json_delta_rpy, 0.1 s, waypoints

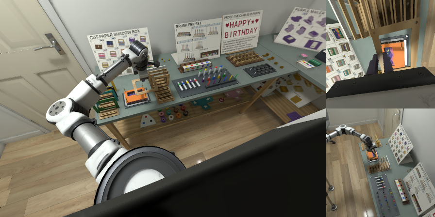R 815 -96 147, 32 -2 -95, -95 1 -32, 15. Base. Camera 238 -24 643, 54 -19 -82, -33 -94 0

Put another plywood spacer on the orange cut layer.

{"arm": {"position": {"x": 7.8, "y": 35.3, "z": -30.4}, "rotation": {"roll": 0.0, "pitch": 13.8, "yaw": -0.5}, "grip": 0.00}, "base": {"forward": 0.3, "left": -0.4, "turn_left": 0.1}}
